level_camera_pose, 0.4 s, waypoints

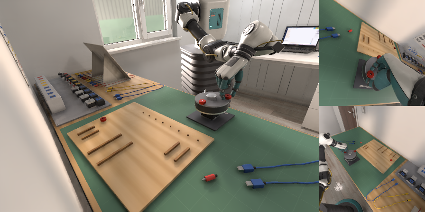R 233 279 553, 1 100 1, -93 1 -37, 17, tips 15 25 124, 15 68 126, 7 45 63, -10 43 56, -22 41 51. Base. Camera 387, -4 48 88, 100 9 0
R558570388501600501407501463017t500500500i500500500m500500500r500500500l500500500 B500500500

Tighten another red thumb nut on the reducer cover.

R558570388500600500466501406016t500500501i500501500m500498508r500498506l500498505
